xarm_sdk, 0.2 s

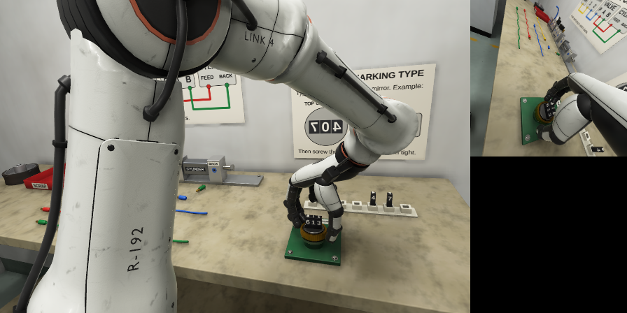R 509 -208 938, 3 -2 -100, 71 71 1, 66, tips 21 23 176, 34 110 178, 9 110 178, -14 57 94, -31 56 85. Base. Camera -80 -171 1331, 92 20 -33, 18 -98 -11
arm.set_servo_cartesian([509.1, -208.2, 937.8, 179.5, 1.9, 134.9])
arm.set_gripper_position(409)
arm.move_thumb(21.3, 22.9, 176.4)
arm.move_index(33.7, 109.7, 178.1)
arm.move_middle(9.2, 109.9, 177.8)
arm.move_ring(-14.0, 56.8, 93.7)
arm.move_little(-30.6, 55.8, 84.7)
base.move(0.0, 0.0, 0.0)

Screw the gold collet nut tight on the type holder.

arm.set_servo_cartesian([508.8, -208.7, 936.1, 179.4, 0.6, 156.9])
arm.set_gripper_position(408)
arm.move_thumb(21.2, 22.3, 176.4)
arm.move_index(33.8, 109.6, 178.1)
arm.move_middle(9.4, 110.3, 177.8)
arm.move_ring(-14.1, 57.3, 93.2)
arm.move_little(-30.6, 55.9, 84.4)
